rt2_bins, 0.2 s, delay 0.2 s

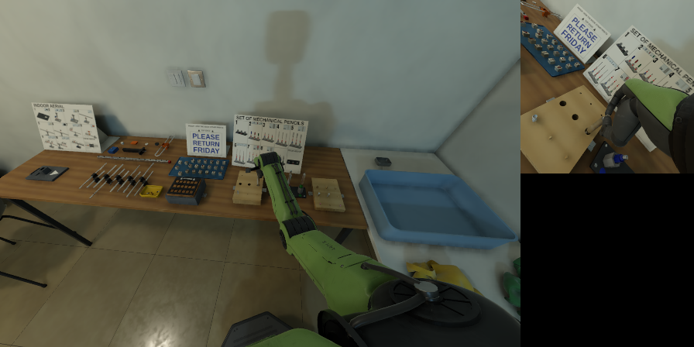R 710 -192 120, 9 -1 -100, 99 -8 9, 0, tips 18 36 106, 19 53 108, 6 44 64, -10 42 57. Base. Head -17 45. Camera 128 -24 737, 67 -20 -71, -29 -96 0

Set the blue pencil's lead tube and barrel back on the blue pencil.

0 128 127 145 128 128 128 254 128 128 128 128 128 128 128 128 128 128 128 128 128 128 128 128 128
